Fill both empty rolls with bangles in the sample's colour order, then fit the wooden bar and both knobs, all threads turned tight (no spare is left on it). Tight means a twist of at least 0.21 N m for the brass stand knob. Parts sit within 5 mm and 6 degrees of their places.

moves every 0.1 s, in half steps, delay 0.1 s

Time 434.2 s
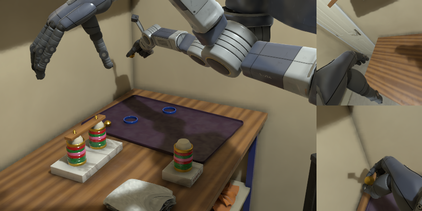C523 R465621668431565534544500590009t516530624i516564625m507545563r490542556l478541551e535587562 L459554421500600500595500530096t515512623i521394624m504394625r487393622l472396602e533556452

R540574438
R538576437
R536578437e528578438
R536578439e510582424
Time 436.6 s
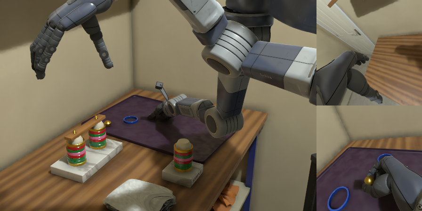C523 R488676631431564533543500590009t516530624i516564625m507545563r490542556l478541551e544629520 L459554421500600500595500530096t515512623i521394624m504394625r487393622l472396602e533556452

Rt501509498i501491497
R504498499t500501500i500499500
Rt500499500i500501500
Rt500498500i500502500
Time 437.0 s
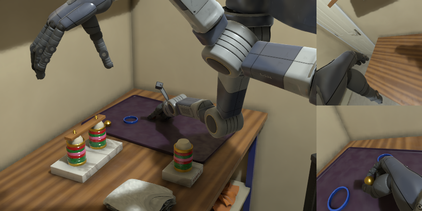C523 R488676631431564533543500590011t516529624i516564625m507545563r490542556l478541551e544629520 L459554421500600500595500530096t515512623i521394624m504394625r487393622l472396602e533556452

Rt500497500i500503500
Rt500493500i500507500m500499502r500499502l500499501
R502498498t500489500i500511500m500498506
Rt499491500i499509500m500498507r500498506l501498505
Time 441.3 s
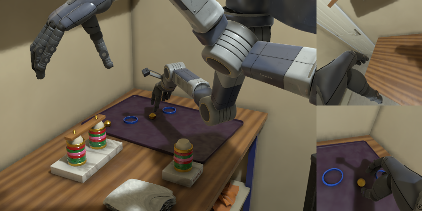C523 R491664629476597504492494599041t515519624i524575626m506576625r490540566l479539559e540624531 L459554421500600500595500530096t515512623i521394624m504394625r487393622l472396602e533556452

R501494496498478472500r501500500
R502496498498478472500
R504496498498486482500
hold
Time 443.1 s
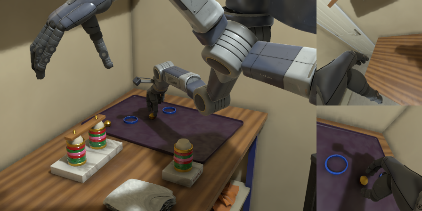C523 R489672631500600499472500596042t515518624i524575626m506575625r490540566l479539560e537618538 L459554421500600500595500530096t515512623i521394624m504394625r487393622l472396602e533556452

R502520498
R504510498
hold
hold
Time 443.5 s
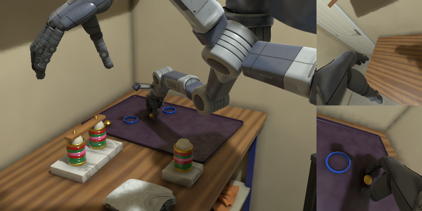C523 R489676631500600500472500596042t515518624i524575626m506575625r490540566l479539560e536618538 L459554421500600500595500530096t515512623i521394624m504394625r487393622l472396602e533556452

Rt500504500i500495500m500496500
Rt500512500i500487500m500488500
Ri500487500m500488500
Rt500511500i500493499m500489500
Rt500500499i499498499m500501500
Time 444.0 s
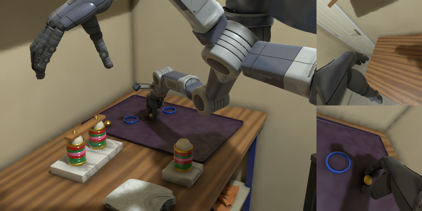C523 R488676631500600500472500596023t515527624i524565626m506566625r490540566l479539560e536618538 L459554421500600500595500530096t515512623i521394624m504394625r487393622l472396602e533556452

Rt501506498i499497498m500500498r500500498l500500498
Rt501512496i499494498m500497497r500500497
Ri499493498l500500497
R502496500m500495499r500500497
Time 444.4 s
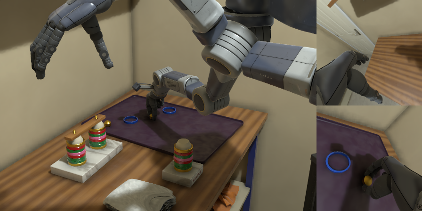C523 R489676631500600500472500596021t515528624i524564625m506565624r491540564l479539558e536618538 L459554421500600500595500530096t515512623i521394624m504394625r487393622l472396602e533556452

Rr500500497l501500498
Ri499492498l501501498
Rr499500497l501501498
hold
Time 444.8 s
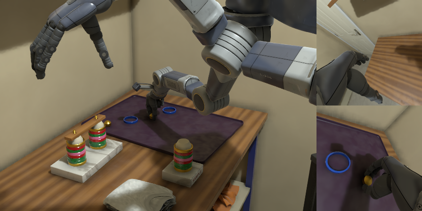C523 R488676631500600500472500596021t515529624i524564625m507565625r491540561l479540555e536618538 L459554421500600500595500530096t515512623i521394624m504394625r487393622l472396602e533556452

Rt501512497m499495498r500500497l500500498
Rr500501497l500500498
Rm500494498l500500498
Rt502513497l500501498
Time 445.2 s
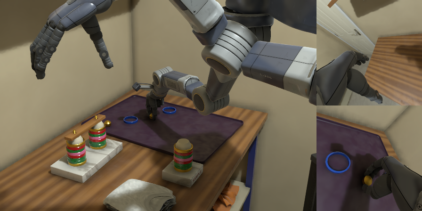C523 R488676631500600500472500596020t515529624i524563625m506564625r490541558l479540552e536618538 L459554421500600500595500530096t515512623i521394624m504394625r487393622l472396602e533556452

Rt502514496i498491498m500494498r500501499
R504496499t502515496l500501499
Rm500493498r499502499
R502496498
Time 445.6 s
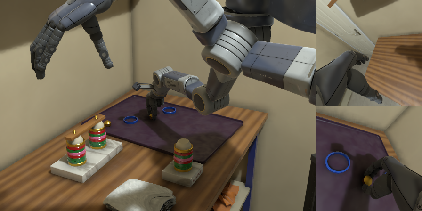C523 R489676631500600500472500596020t515529624i524563626m506564625r490542556l478541551e536618538 L459554421500600500595500530096t515512623i521394624m504394625r487393622l472396602e533556452

R502492498t501516495m500493497
R502482498
R501468494500496500500
R496454488500488500500i499490497
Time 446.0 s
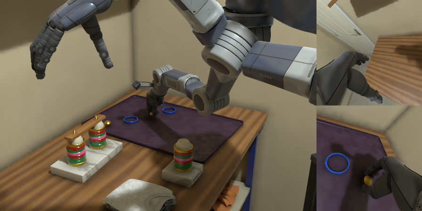C523 R488673631500600500472500596020t515529624i524563626m506564625r490543556l478542551e536618538 L459554421500600500595500530096t515512623i521394624m504394625r487393622l472396602e533556452

R492444483500480500500
R484440474500470500500
R480440468500464500500
R479442464498462500500
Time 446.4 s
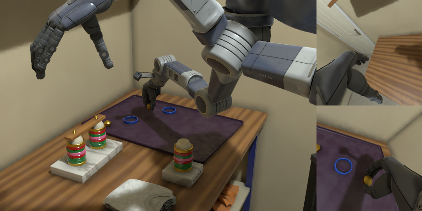C523 R485662626500600501455499589020t515529624i525563626m506564625r490543556l478542551e538619537 L459554421500600500595500530096t515512623i521394624m504394625r487393622l472396602e533556452

R477444461498462500500
R475444461500462500500
R477444463500464500500
R477444463498464500500
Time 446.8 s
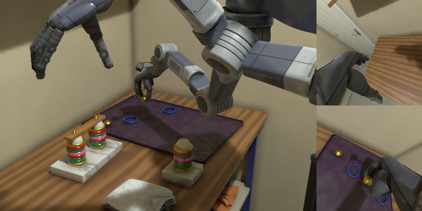C523 R480650618500600501431500573020t515529624i525563626m506564625r490543556l478542551e539619537 L459554421500600500595500530096t515512623i521394624m504394625r487393622l472396602e533556452

R475446461498462500500
R472450457498462500500
R471458451500464500500e498488514
R467466448500464502500
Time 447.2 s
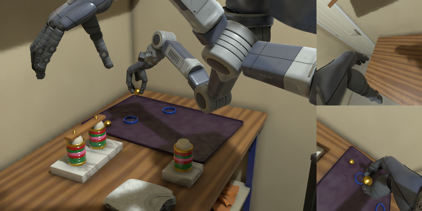C523 R473639609501600500414500550020t515529624i525563626m506564625r490543556l478542551e538617540 L459554421500600500595500530096t515512623i521394624m504394625r487393622l472396602e533556452

R467476446498464502500
R464486442498462500500
R462494442500462500500
R462496442500464500500
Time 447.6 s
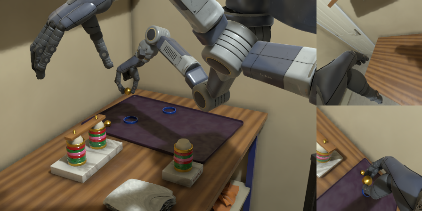C523 R465635597500600500403500524020t515529624i525563626m506564625r490543556l478542551e537616541 L459554421500600500595500530096t515512623i521394624m504394625r487393622l472396602e533556452

R462496440498464500500
R462498440498464500500
R464498442500464500500
R464498442500462500500
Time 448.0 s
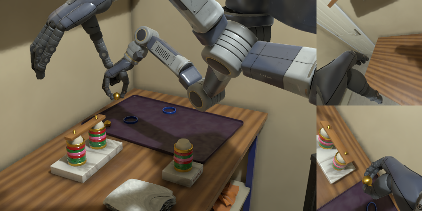C523 R456635584500600500400500496020t515529624i525563626m506564625r490543556l478542551e533615541 L459554421500600500595500530096t515512623i521394624m504394625r487393622l472396602e533556452

R462498442500462500500
R462498440500464500500
R462496440498464502500
R464496442498464502500
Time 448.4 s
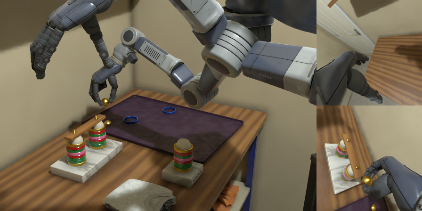C523 R447635572501600500405501468020t515529624i525563626m506564625r490543556l478542551e528613541 L459554421500600500595500530096t515512623i521394624m504394625r487393622l472396602e533556452

R464498442500464500500t503516496e471480508
R462498440500462500500
R462496442500462500500
R464496440500464500500
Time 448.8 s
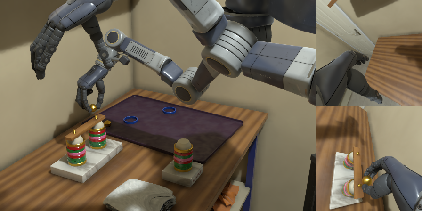C523 R438635559500600500419500442020t516529624i525563626m506564625r490543556l478542551e521609542 L459554421500600500595500530096t515512623i521394624m504394625r487393622l472396602e533556452

R464498440498464502500
R462498440498464502500
R464496442500464500500
R464496442500464500500
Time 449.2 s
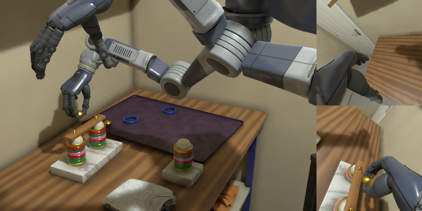C523 R429635546500600500438500421020t516529624i525563626m506564625r490543556l478542551e511604540 L459554421500600500595500530096t515512623i521394624m504394625r487393622l472396602e533556452

R474496455500472502500
R489496479
R501496496t501516495m500494498
hold
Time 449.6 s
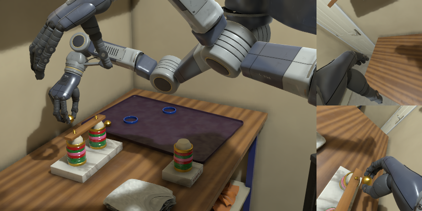C523 R424635539500600500452500413020t516529624i525563626m506564625r490543556l478542551e504599538 L459554420500600500595500530096t515512623i521394624m504394625r487393622l472396602e533556452

R504498499500500500500
hold
hold
R514506486
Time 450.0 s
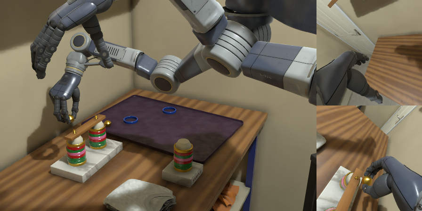C523 R424635539500600500452500413020t516529624i525563626m507564625r490543556l478542551e504599538 L459554421500600500595500530096t515512623i521394624m504394625r487393622l472396602e533556452

R525514479
R524516483
R517516490
R509514493
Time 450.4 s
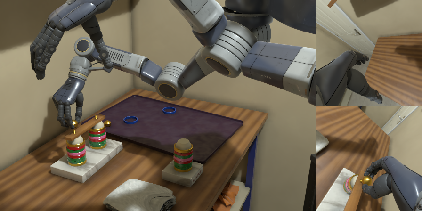C523 R428638536500600500451500413020t516529624i525563626m507564625r490543556l478542551e507604537 L459554421500600500595500530096t515512623i521394624m504394625r487393622l472396602e533556452

R503512496
R502510498
R504512498
R504510499500500498500
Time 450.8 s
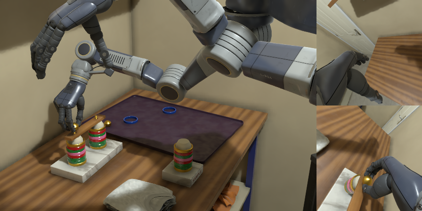C523 R428640535500600500451500413020t516529624i525563626m507564625r490543556l478542551e508605536 L459554420500600500595500530096t515512623i521394624m504394625r487393622l472396602e533556452

hold
R504498501
hold
R504498499500502500500t501514496
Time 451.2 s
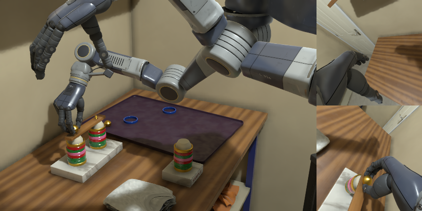C523 R428642535500600500452500413020t515529624i525563626m507565625r490543556l478542551e508605536 L459554421500600500595500530096t515512623i521394624m504394625r487393622l472396602e533556452

R502498498500516500500t501513496m499494498
R500496498502534500500t501512497i498491497
R500498498502566500500t502512497i498492497
R500498498500594500500m500495498e557558470
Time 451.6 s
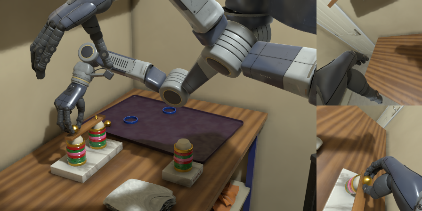C523 R428642535501600500436501424020t515528624i525563626m506564625r490543556l478542551e510608535 L459554421500600500595500530096t515512623i521394624m504394625r487393622l472396602e533556452

R502498498500604502500i498493498
R502498498502606502500t501514496i498492498
R502498498500606500500
R502498498500606500500
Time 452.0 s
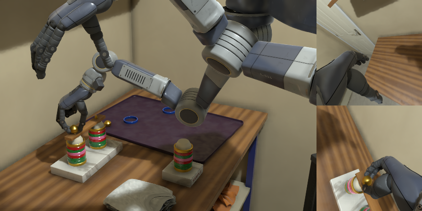C523 R428642535500600500400500492020t515528624i524563626m506564625r490543556l478542551e522621526 L459554421500600500595500530096t515512623i521394624m504394625r487393622l472396602e533556452

R502498498500608500500
R502498498500608500500
R502498500502608498500e451484482
R502498500502608498500
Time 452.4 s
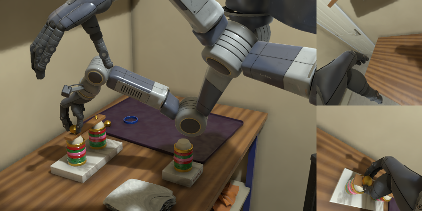C523 R428642534500600499426500567020t514528624i524563626m506564625r490543556l478542551e520624517 L459554421500600500595500530096t515512623i521394624m504394625r487393622l472396602e533556452

R502498500502608498500t504514496
R502498500500608498500
R502496500500608498500
R502496498500602498500
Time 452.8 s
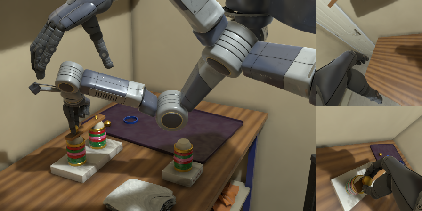C523 R427642535499600499499501600020t514528624i524562626m506564625r490543556l478542551e505617512 L459554420500600500595500530096t515512623i521394624m504394625r487393622l472396602e533556452

R502496498502578498500
R504496498500548498500
R504496498498524498500
hold
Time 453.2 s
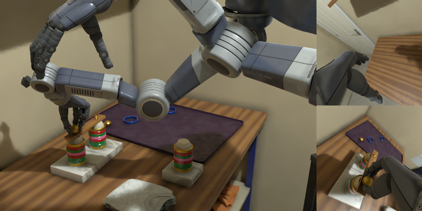C523 R427642535499600500547500588020t514528624i524562626m506564625r490543556l478542551e492606507 L459554421500600500595500530096t515512623i521394624m504394625r487393622l472396602e533556452

hold
R503498496500498498500t503511498i499494499m500496499
R503498496500494498500t501504499i500498499m500499499
R503498496500486500500t500499500i500501500m500501500
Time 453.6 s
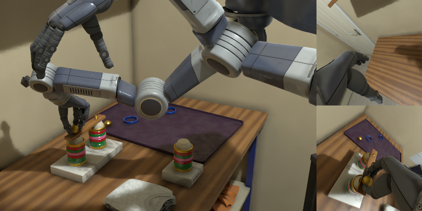C523 R427642535500600500548500588020t514528624i524563626m506565625r490543556l478542551e492605507 L459554421500600500595500530096t515512623i521394624m504394625r487393622l472396602e533556452

R504498498500472500500t499497500i500502500m500502500e520518514
R504498498500438500500t499496500i499502500m500503500
R504500499498408500500
R504500499498394500500t500499500
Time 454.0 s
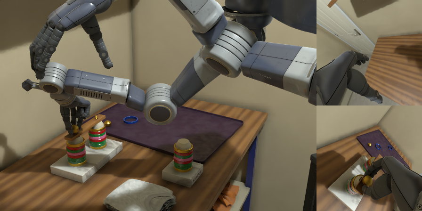C523 R427642534500600500514500599027t514525624i524566626m506568625r490543556l478542551e497611510 L459554421500600500595500530096t515512623i521394624m504394625r487393622l472396602e533556452

R504498498500392500500i500501500
R504498498500392500500i500503500r500499502l500499501e572536529
R502498498500392500500t501500500r500498506l501498505
R502498500500392502500r500499505
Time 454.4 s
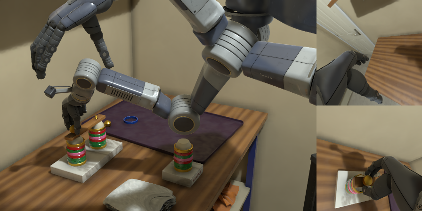C523 R428642534501600500437501577028t514525624i524568626m506568625r490542557l478541551e515622515 L459554421500600500595500530096t515512623i521394624m504394625r487393622l472396602e533556452

R504498499500392502500r500499503l500499503
R504498499500392500500m500501500r500500502l500500502
R502498500498392500500r500500502e499478551
R502498502498392500500r500500502l501500502
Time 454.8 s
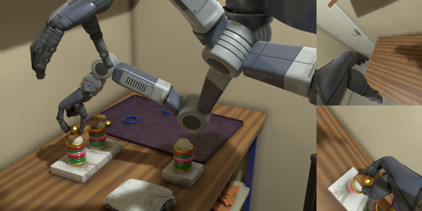C523 R428642534501600501400501506029t515525624i524569626m506569625r490541562l478539556e523623521 L459554421500600500595500530096t515512623i521394624m504394625r487393622l472396602e533556452

R502498502498392500500r500500502
R502496500498392500500r500500502l500500502
R502496500498398500500t500503500i500494499m500496500r500499503l500500502
R502494498498426500500t500504500
